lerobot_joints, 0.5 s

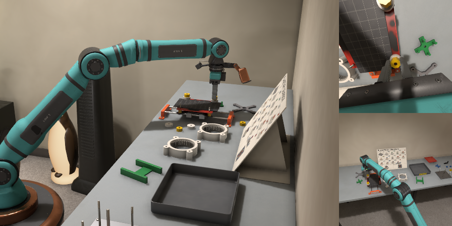R joints -2 38 52 0 90 27, 1015 32 92, 0 0 -100, 42 91 0, 24. Base. Camera 358 -1676 687, 23 91 -35, 97 -24 2
{"j1.pos": -1.9, "j2.pos": 38.3, "j3.pos": 52.0, "j4.pos": -0.1, "j5.pos": 89.7, "j6.pos": 26.8, "grip.pos": 22, "forward.pos": 0.0, "left.pos": 0.0, "turn_left.pos": 0.0}

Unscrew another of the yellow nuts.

{"j1.pos": -2.0, "j2.pos": 38.2, "j3.pos": 52.2, "j4.pos": 0.0, "j5.pos": 89.1, "j6.pos": -42.6, "grip.pos": 17, "forward.pos": 0.1, "left.pos": 0.0, "turn_left.pos": 0.0}
